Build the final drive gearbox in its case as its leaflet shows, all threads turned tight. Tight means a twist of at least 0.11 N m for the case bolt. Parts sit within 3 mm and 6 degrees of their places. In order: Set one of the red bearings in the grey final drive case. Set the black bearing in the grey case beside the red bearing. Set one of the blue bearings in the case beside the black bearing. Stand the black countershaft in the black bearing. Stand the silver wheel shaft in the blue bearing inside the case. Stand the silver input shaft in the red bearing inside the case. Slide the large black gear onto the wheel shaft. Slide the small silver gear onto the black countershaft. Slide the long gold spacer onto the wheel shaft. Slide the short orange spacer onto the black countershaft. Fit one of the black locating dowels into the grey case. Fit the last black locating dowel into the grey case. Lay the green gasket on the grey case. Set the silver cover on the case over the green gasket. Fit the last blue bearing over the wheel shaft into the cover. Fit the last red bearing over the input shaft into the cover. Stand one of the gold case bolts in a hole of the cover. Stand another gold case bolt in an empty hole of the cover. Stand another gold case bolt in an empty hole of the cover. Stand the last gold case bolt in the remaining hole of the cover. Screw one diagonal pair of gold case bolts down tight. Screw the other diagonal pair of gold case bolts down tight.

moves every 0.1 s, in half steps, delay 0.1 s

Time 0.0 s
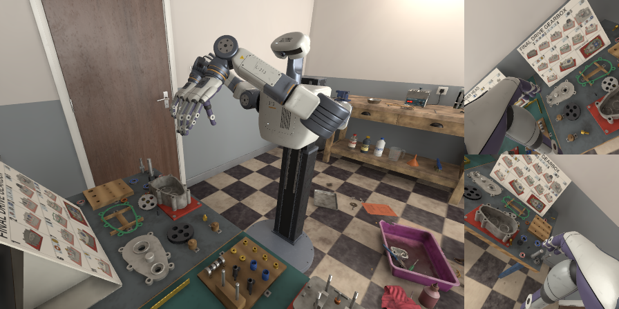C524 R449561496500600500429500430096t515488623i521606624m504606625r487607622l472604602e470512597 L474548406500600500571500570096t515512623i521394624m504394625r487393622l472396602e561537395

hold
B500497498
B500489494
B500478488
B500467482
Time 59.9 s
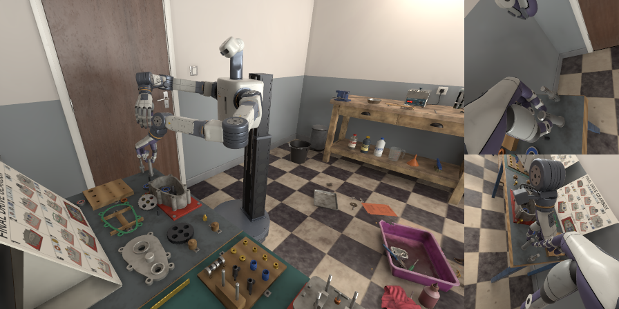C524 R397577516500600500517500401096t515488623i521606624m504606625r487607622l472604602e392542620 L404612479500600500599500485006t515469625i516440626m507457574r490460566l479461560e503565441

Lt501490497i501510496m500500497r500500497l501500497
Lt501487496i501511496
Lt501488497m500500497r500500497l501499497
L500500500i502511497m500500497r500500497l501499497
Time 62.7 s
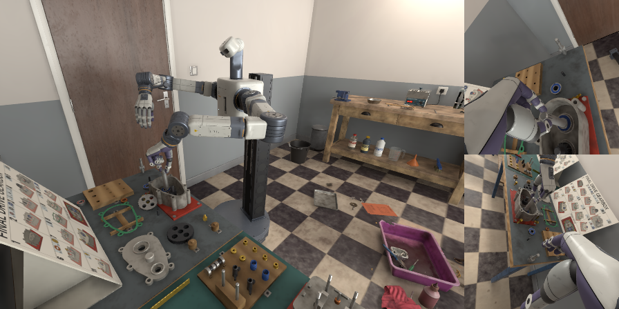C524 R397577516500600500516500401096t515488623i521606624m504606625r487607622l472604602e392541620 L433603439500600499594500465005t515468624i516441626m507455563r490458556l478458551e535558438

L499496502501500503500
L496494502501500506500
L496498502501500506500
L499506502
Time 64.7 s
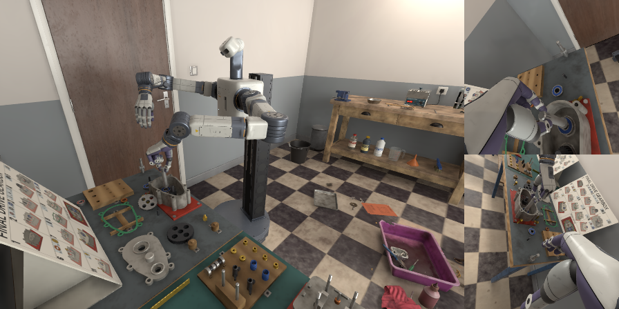C524 R397577516500600500516500401096t515488623i521606624m504606625r487607622l472604602e392541620 L432602440497600500594503465005t515468624i516441626m507455563r490457556l478458551e536559438

L501500498497500505500
L504500498493500507500
L506504499
L503508499498500503500
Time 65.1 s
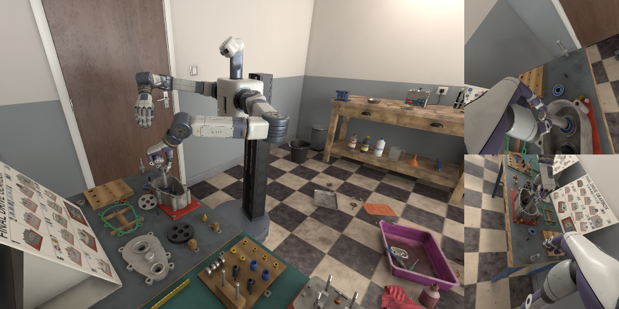C524 R397577516500600500517500401096t515488623i521606624m504606625r487607622l472604602e392541620 L432602440495600497593504465005t515468624i516441626m507455563r490457556l478458551e537558438

L500514500
L498514499
L500514500
L499510502
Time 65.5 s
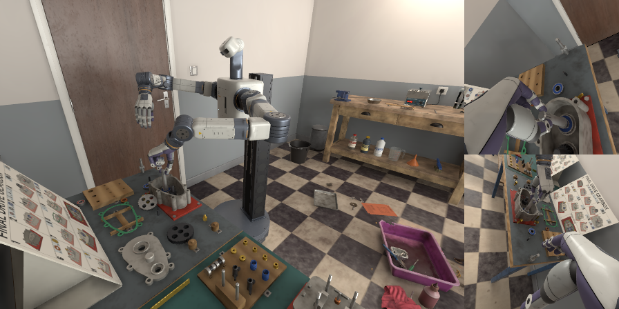C524 R397577516500600500517500401096t515488623i521606624m504606625r487607622l472604602e392541620 L432605439493600496593505465005t516468624i516441626m507455563r490457556l478458551e538559439

hold
L500500500
hold
hold
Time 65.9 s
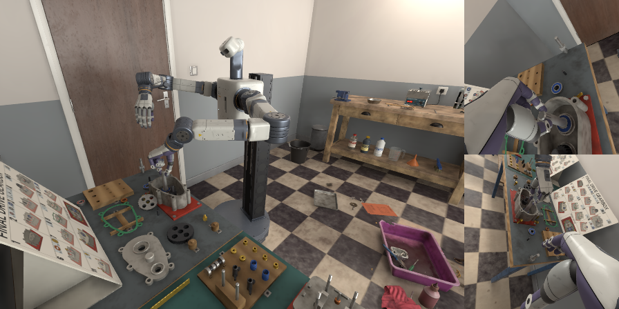C524 R397577516500600500517500401096t515488623i521606624m504606625r487607622l472604602e392541620 L432606439493600496593505464005t516468624i516441626m507455563r490457556l478458551e538559439

hold
R487496515 L500500500t502492497i501508497
R472492530 Lt500497499i500503499
R459488542 Lt500501500i500499500
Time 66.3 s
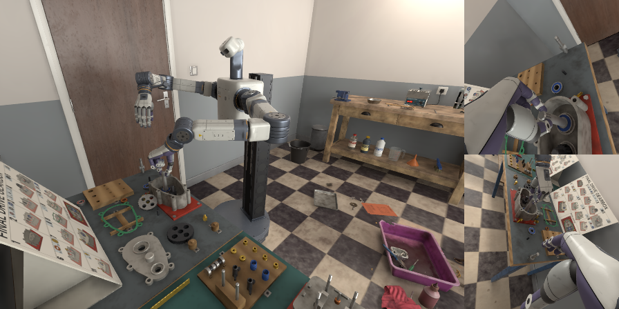C524 R395577519500600500516500401096t515488623i521606624m504606625r487607622l472604602e392542623 L432606439493600496593505465006t516469624i516441626m507455563r490457556l478458551e538559439

R454486546 L501496503t500503500i500497500
R454490546 L502480501t500505500i500495500
R459498542 L498464503t499506500i499492500m500499503r500502504l500502504
R472510530 L484452516501500498500t499502500i499495500m500501504r500501503l500501503
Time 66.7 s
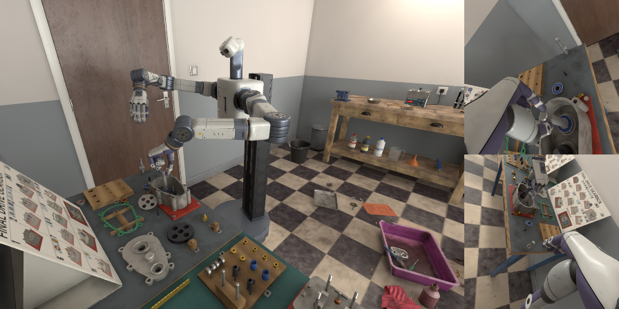C524 R386575527500600500517500401096t515488623i521606624m504606625r487607622l472604602e392543628 L432604439493600496593505465011t516472624i516437626m507455563r490457556l478458551e538559439

R483518518 L469452535m500501508r500502507l501502506
R493516507 L449466557502500497500m499500505r500501504l500500503e448494494
R496508502502500501500e501498503 L435488574m499499504l500500503
Re502490501 L427502581501500498500m500500502r500500502l500500502
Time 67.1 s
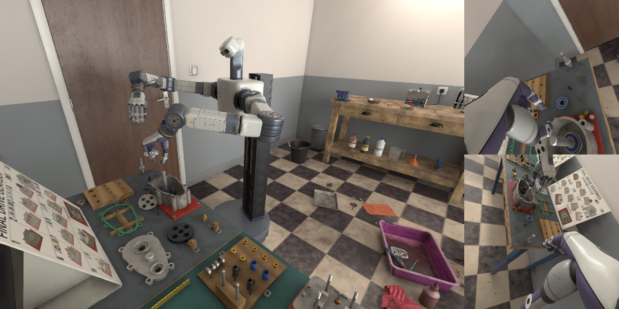C524 R383577530500600500516500401096t515488623i521606624m504606625r487607622l472604602e392545632 L425596448495600498593504465014t515473624i515433626m506456570r490460562l478460557e532558438

L425512584502500497500m500500502r500500502
L428516584m500500502r500500502
L426516583501500498500m500500502r500500502l501500501
L427518581501500498500r500500502
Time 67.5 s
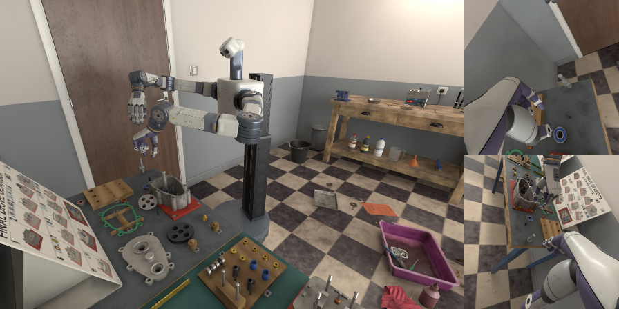C524 R383577530500600500517501401096t515488623i521606624m504606625r487607622l472604602e392544632 L409598465497600499593503465014t515473624i515433626m506456572r490460564l478460558e514559438

L430520581502500497500m500500502
L439520572m500500501e425504524
L447522560
L462524542500500500500
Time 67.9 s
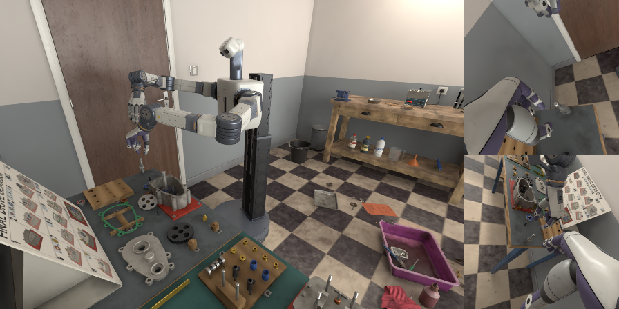C524 R383577530500600500517501401096t515488623i521606624m504606625r487607622l472604602e392544632 L395602481499600500594501465014t515473624i515433626m506456574r490460566l479460559e496562442

L476528527
L489520512
hold
hold
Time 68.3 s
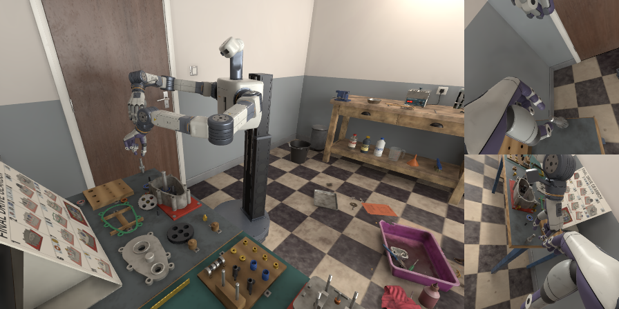C524 R383577530500600500517501401096t515488623i521606624m504606625r487607622l472604602e392544632 L390606486499600500594501465014t515473624i515433626m506456574r490460566l479460559e489563445

hold
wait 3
R498500499
hold
hold
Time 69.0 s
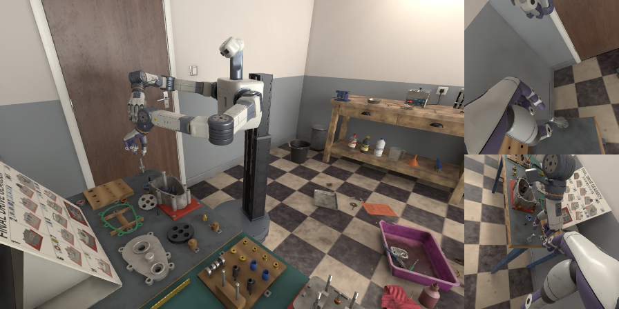C524 R383577530500600500516500401096t515488623i521606624m504606625r487607622l472604602e392544632 L390606486499600500594501465014t515473624i515433626m506456574r490460566l479460559e489563445

hold
L500514500i500501500
L500526500
L502532501
L500530500
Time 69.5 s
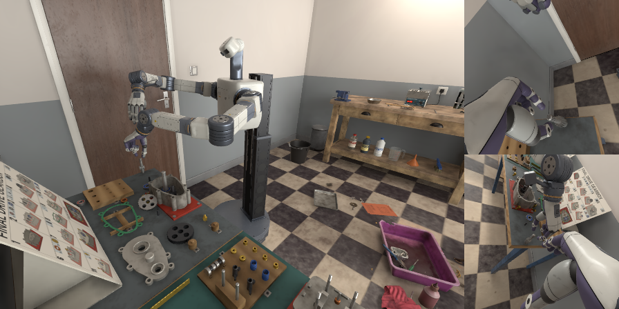C524 R383577530500600500517500401096t515488623i521606624m504606625r487607622l472604602e392544632 L391609486499600500594501465014t515473624i515433626m506456574r490460566l479460559e489565445

L500524500
L500516500
hold
L500502500
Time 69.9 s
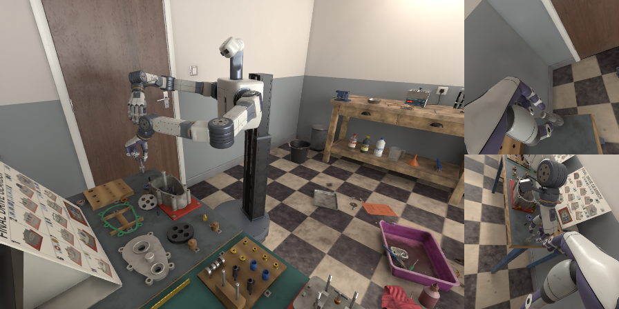C524 R383577530500600500517500401096t515488623i521606624m504606625r487607622l472604602e392544632 L391614486499600500594501465014t515473624i515433626m506456574r490460566l479460559e490567446

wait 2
L500500500t500496500i500506500
hold
Lt500496500i500506500
Lt500496500i501506500
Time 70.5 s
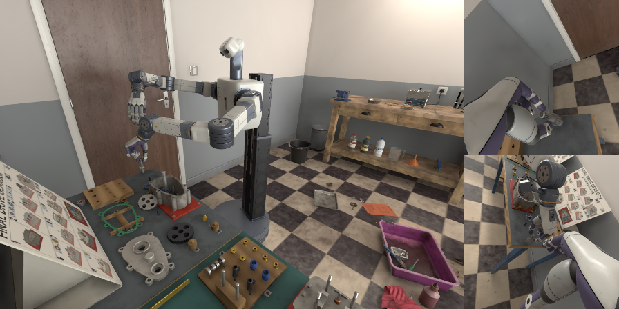C524 R383577530500600500517500401096t515488623i521606624m504606625r487607622l472604602e392544632 L391614486499600500594501465009t515471624i515438626m506456574r490460566l479460559e490567446

Li501506500
Lt500496500i501507499
Lt500498500
Lt501496499i501505498r500500499
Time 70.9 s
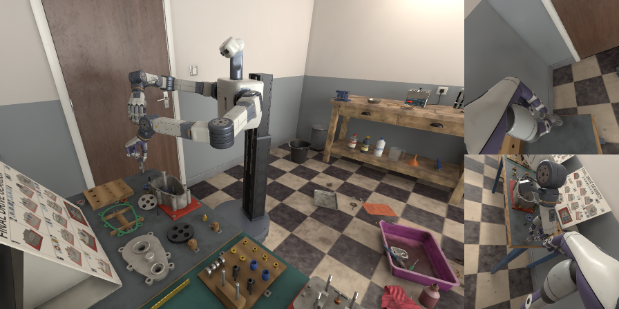C524 R383577530500600500517500401096t515488623i521606624m504606625r487607622l472604602e392544632 L391614486499600500594501465003t515468624i516443626m506456574r490460566l479460559e490567446

Lt501491497i501509497m500500497r500500497l500500498
hold
L500490500t501491497m500500497r500500497l501500497
L501470498i502509497m500500497r500500497
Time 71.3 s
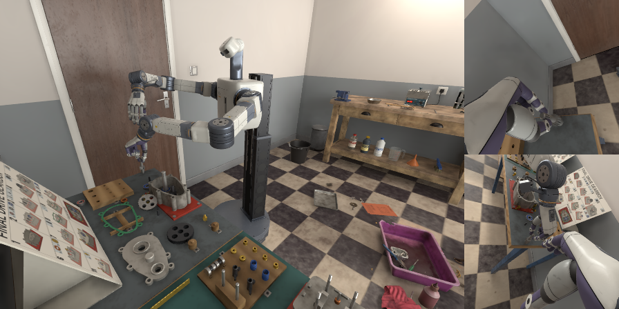C524 R383577530500600500517500401096t515488623i521606624m504606625r487607622l472604602e392544632 L391614486499600500594501465002t515467624i516444626m506456572r490460564l479460558e490567446

L508448491m500500497l501500498
L519432479m500500497r500500497l500500498e515466489
L534428460501500498500e535460480
L550432445m500500497r500500497l500500498e556466475
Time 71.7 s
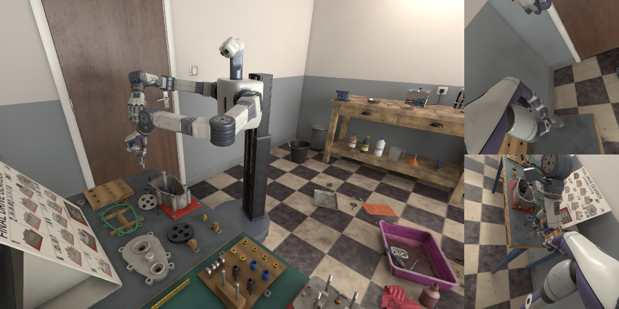C524 R383577530500600500517500401096t515488623i521606624m504606625r487607622l472604602e392544632 L393603483499600500594501465002t515466624i517444626m506456568r491460560l479460555e494561443

L562444431
L568452425t501492498m500500497r499499498l500499498
L570462422
L570466422m500499498
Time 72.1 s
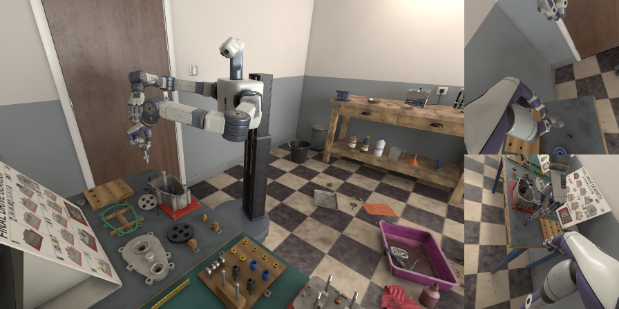C524 R383577530500600500517500401096t515488623i521606624m504606625r487607622l472604602e392544632 L405593471499600500594501465002t515466624i517444626m507456565r490460558l479460553e505558439

L569470421m500499498r500499499l500499499
L571470418
L570470419
L571470420r500498499e562484499
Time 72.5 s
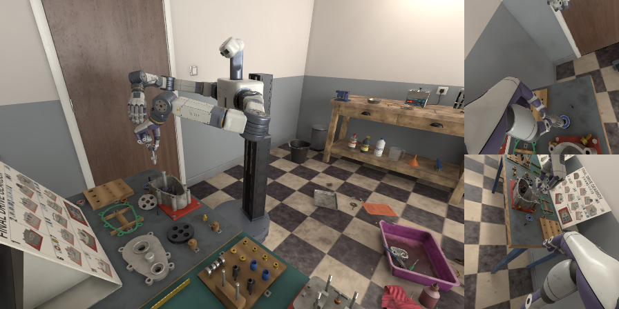C524 R383577530500600500517500401096t515488623i521606624m504606625r487607622l472604602e392544632 L421586452499600500594501465002t515467624i517444626m507455563r490459557l478458551e525556437

L571472420
L573476419
L571494420499500497500
L569516421
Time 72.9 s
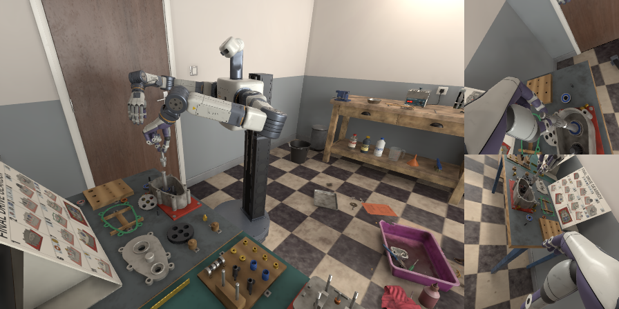C524 R383577530500600500517500401096t515488623i521606624m504606625r487607622l472604602e392544632 L435581438499600500594501465002t515467624i517444626m507455563r490457556l478458551e535554438

L558544433
L545568448
L530580467
L517580482
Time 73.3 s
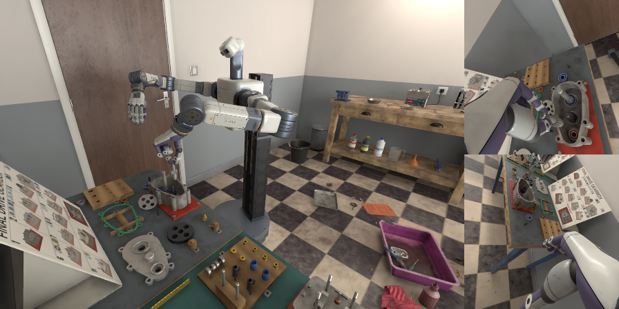C524 R383577530500600500517500401096t515488623i521606624m504606625r487607622l472604602e392544632 L447588424500600500594500465002t515467624i517444626m507455563r490457556l478458551e544555440

L507568493
L501550498
L501532498
L500514500
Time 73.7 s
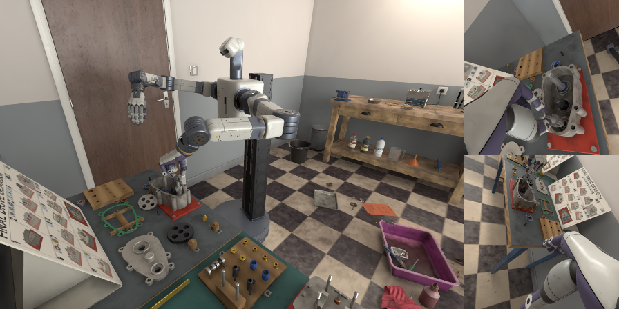C524 R383577530500600500517500401096t515488623i521606624m504606625r487607622l472604602e392544632 L450604421500600500594500465002t515467624i517444626m507455563r490457556l478458551e546556440

hold
hold
Lt502491498
hold
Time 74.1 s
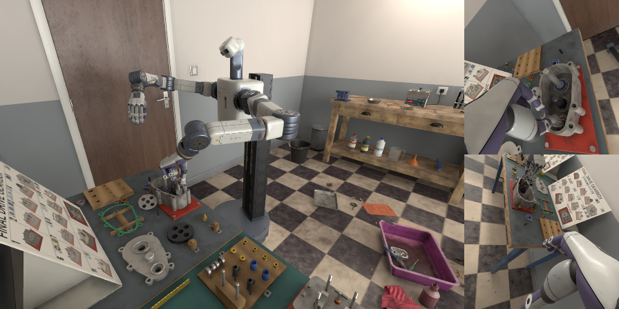C524 R383577530500600500517500401096t515488623i521606624m504606625r487607622l472604602e392544632 L450605421500600500594500465002t515467624i517444626m507455563r490457556l478458551e546556440

L499502502502500504500
L499504502
L500508500
L500512500
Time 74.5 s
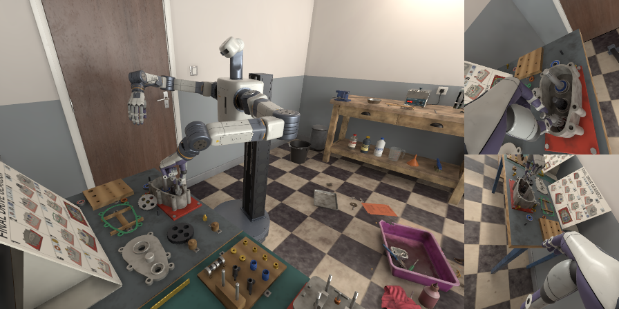C524 R383577530500600500517500401096t515488623i521606624m504606625r487607622l472604602e392544632 L450605422499600501594502465002t516466624i517444626m507455563r490457556l478458551e547556440

L499516502
L499514502
L500512500
L500508500
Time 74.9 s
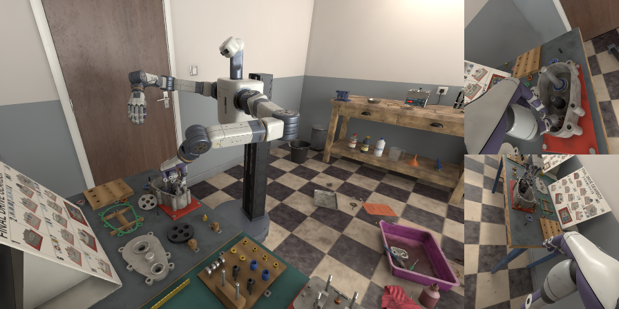C524 R383577530500600500517500401096t515488623i521606624m504606625r487607622l472604602e392544632 L449608422499600501594502465002t516466624i517444626m507455563r490457556l478458551e547557440

hold
hold
Lt501494498i500507498
Lt500498499i500502499
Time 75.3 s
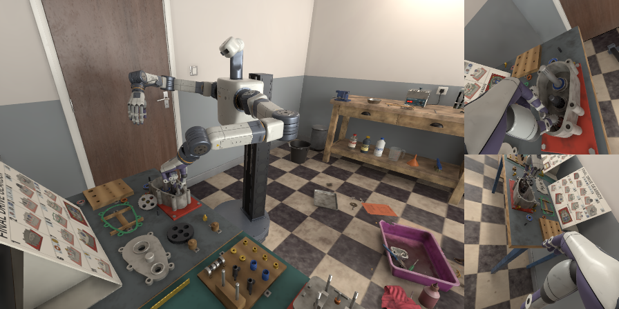C524 R383577530500600500517500401096t515488623i521606624m504606625r487607622l472604602e392544632 L449609422499600501594502465002t516466624i517444626m507455563r490457556l478458551e547557440

Lt500501500i500499500
Lt500503500i500497500
Lt500505500i500495500
Lt500517500i499481499m500501505r500502504l500501501
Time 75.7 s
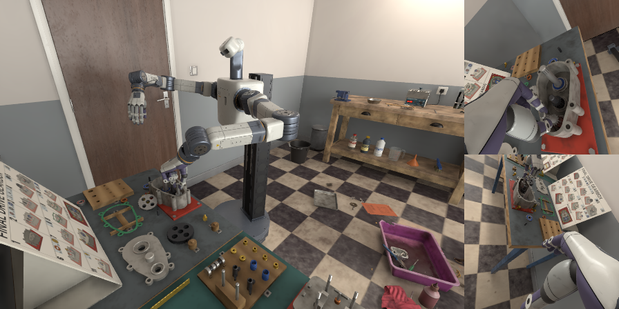C524 R383577530500600500517500401096t515488623i521606624m504606625r487607622l472604602e392544632 L449609422499600501594502465005t515468624i517443626m507455563r490457556l478458551e547557440

Lt500525500i499476500m500501504r500501504l501502506
Lt500518500i499478500m500501507r500502507l500501504
Lm500500506l500501503
Lm500500506r500500503l500500502
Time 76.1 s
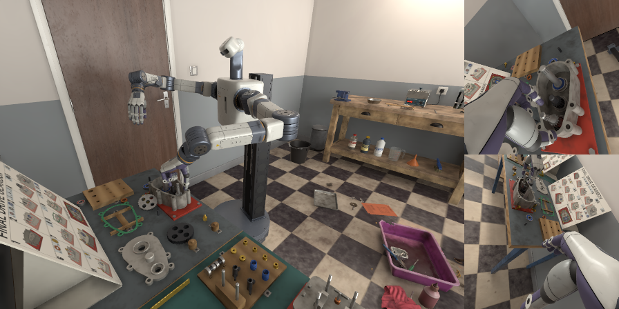C524 R383577530500600500517500401096t515488623i521606624m504606625r487607622l472604602e392544632 L449609422499600501594502465037t515490625i515420626m507456567r490459561l479460555e547557440

Lr500500502
Lm500500502r500500502
Ll500500502
Lr500500502
L500498500
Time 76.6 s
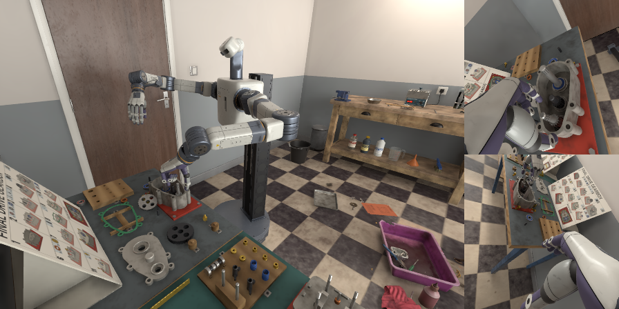C524 R383577530500600500517500401096t515488623i521606624m504606625r487607622l472604602e392544632 L449609422499600501594502465042t515492624i515415626m507456574r490459565l478460559e547557440

L500484500
L501470498l501501501
L502462494502494501500
L505466486504484501500
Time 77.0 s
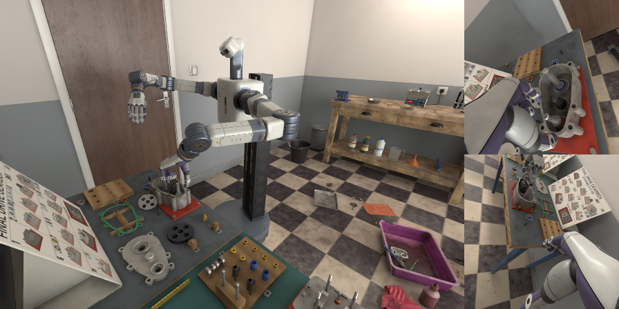C524 R383577530500600500517500401096t515488623i521606624m504606625r487607622l472604602e392544632 L450605421498600501594502465042t515492624i515415626m507456574r490459566l479461560e547557440

L509486472507470497500
L512504457509458497500
L515520450512450496500
L517526444513444499500
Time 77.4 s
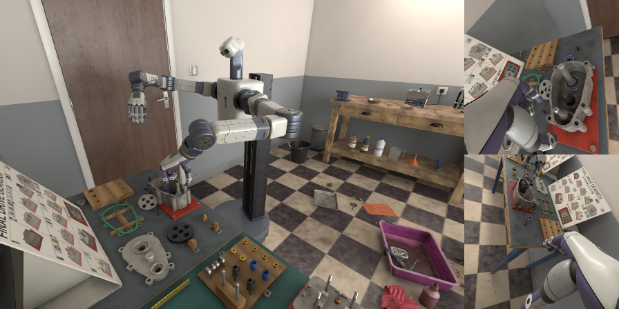C524 R383577530500600500517500401096t515488623i521606624m504606625r487607622l472604602e392544632 L451603415499600507599502488042t515492624i515415626m507456574r490459566l479461560e549556441

L520528443513440499500
L520528443513440502500
L518530445512440503500
L518530445512440503500
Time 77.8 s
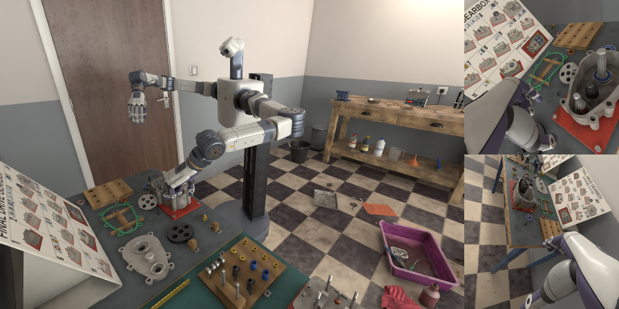C524 R383577530500600500517500401096t515488623i521606624m504606625r487607622l472604602e392544632 L455609404494599516595501531042t515492624i515415626m507456574r490459566l479461560e552555442

L519532448513440506500
L518532449512442508500
L517532454510446507500
L514530461508452506500
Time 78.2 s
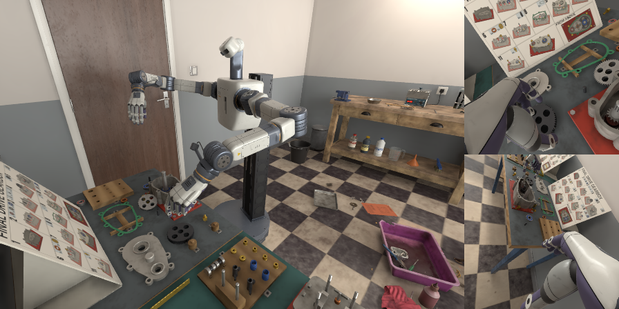C524 R383577530500600500517500401096t515488623i521606624m504606625r487607622l472604602e392544632 L459615393482596519574501567042t515492624i515415626m507456574r490459566l479461560e555555443

L510530475505462506500
L506528485504474505500
L502518494
L501506498500496500500
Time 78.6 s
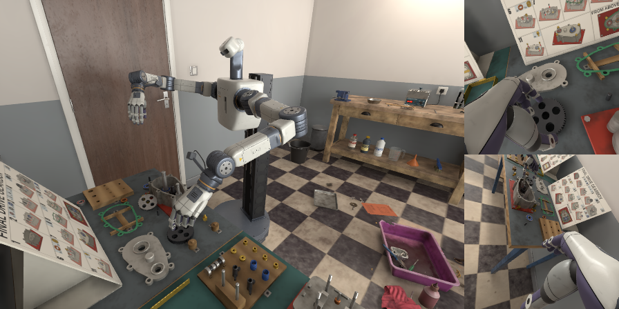C524 R383577530500600500517500401096t515488623i521606624m504606625r487607622l472604602e392544632 L461621388474595518556500583042t515492624i515415626m507456574r490459566l479461560e555555443

hold
L500500500
L500502500
L500514500
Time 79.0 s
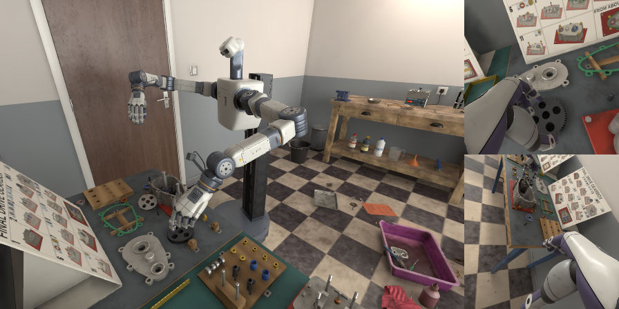C524 R383577530500600500517500401096t515488623i521606624m504606625r487607622l472604602e392544632 L461622388474595517555500583042t515492624i515415626m507456574r490459566l479461560e555555443

L502528501
L502534501
L502530501
L502522501
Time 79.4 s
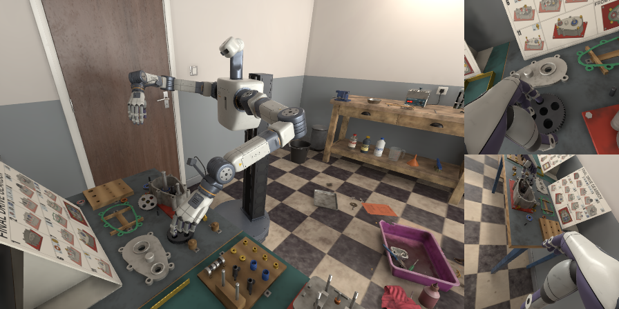C524 R383577530500600500517500401096t515488623i521606624m504606625r487607622l472604602e392544632 L461628388474595518555500583042t515492624i515415626m507456574r490459566l479461560e553557443

L502516501
hold
L500504500
Lt500497500i500502500r500500499l500500499
Lt500492500i500507500m500500497r500500497l500500498
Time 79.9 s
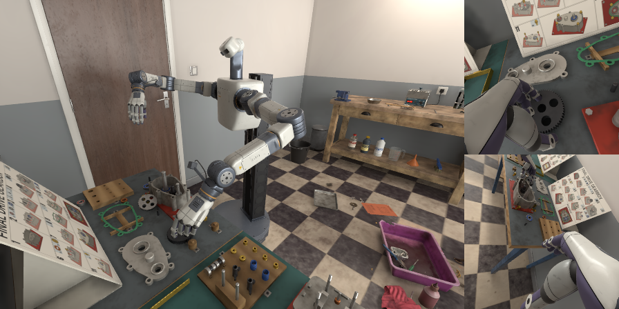C524 R383577530500600500517500401096t515488623i521606624m504606625r487607622l472604602e392544632 L461629388474595517555500583042t516492624i515415626m507456574r490459566l479461560e553557442

Lt500490500i500509500l501500497
Lt500484499i501515499m500500497r500500497
Lt500483498i501518498m500500497r500500497l501499497
Lm500500497
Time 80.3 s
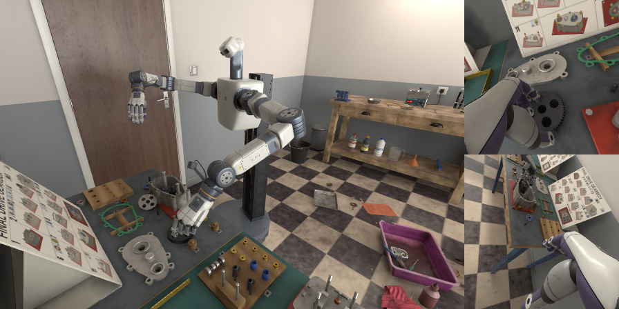C524 R383577530500600500517500401096t515488623i521606624m504606625r487607622l472604602e392544632 L461629388474595517555500583034t516486624i515419626m507456571r490460563l479461557e553557442

Lt501479496i502521496m500500497r500500497l500500498
Lm500500497r500500497l500500498
Li502522496m500500497l500500498
L500500500m500500497r500499497l500499498
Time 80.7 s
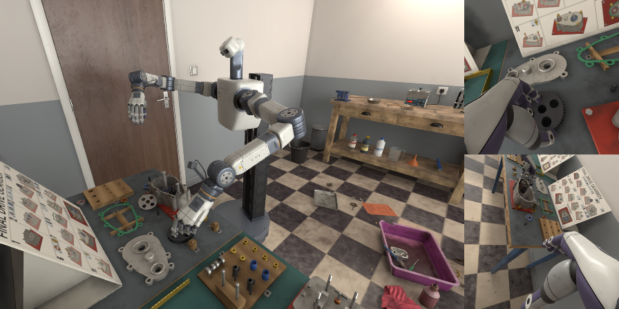C524 R383577530500600500517500401096t515488623i521606624m504606625r487607622l472604602e392544632 L461629388474595517555500583033t516486624i515419625m507456567r491460560l479461554e553557442

L500488500500502500500
L500472500500506500500t500479497m500499498l500499499
L498444503499518502500i502521497m500499498r499499498l500499499
L492426512499532502500
